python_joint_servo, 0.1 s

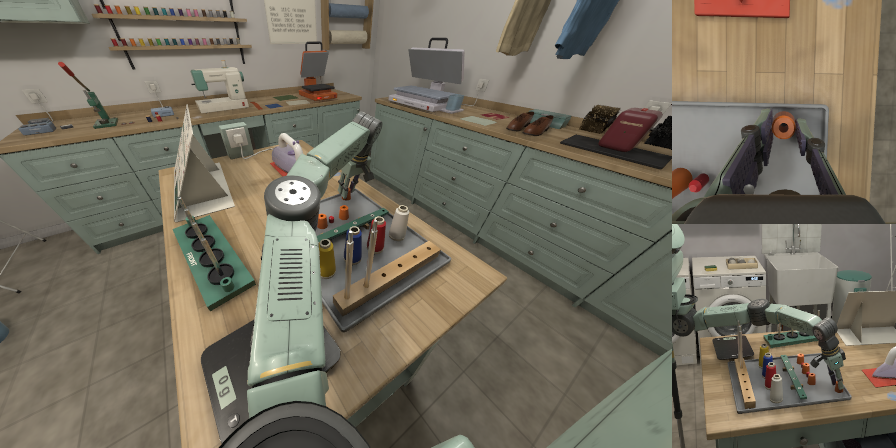R joints 10 103 95 46 93 89 115, 867 -360 926, 30 5 -95, 17 -98 0, 29. Torso joints 616. Base. Head -24 40. Camera 234 -34 1356, 70 -31 -64, -40 -91 0
arm.servo_j([0.177, 1.805, 1.656, 0.801, 1.627, 1.545, 1.999])
arm.gripper.move(0.029)
torso.move(0.616)
base.move(0.000, 0.000, 0.000)
head.move(-0.416, 0.697)

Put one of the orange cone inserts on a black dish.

arm.servo_j([0.172, 1.827, 1.648, 0.797, 1.618, 1.567, 2.002])
arm.gripper.move(0.000)
head.move(-0.414, 0.696)
